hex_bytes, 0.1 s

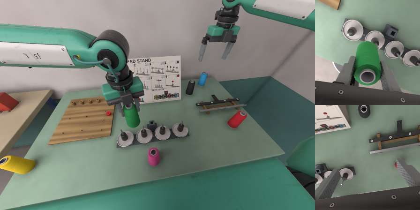R 261 217 501, 0 100 0, 99 0 16, 110. L -102 303 247, 0 100 0, 91 0 42, 46. Base. Camera 1319, 0 74 67, 100 0 0

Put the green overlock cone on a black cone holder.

7FF8048018008008000007E986E869800800800AB5800800800
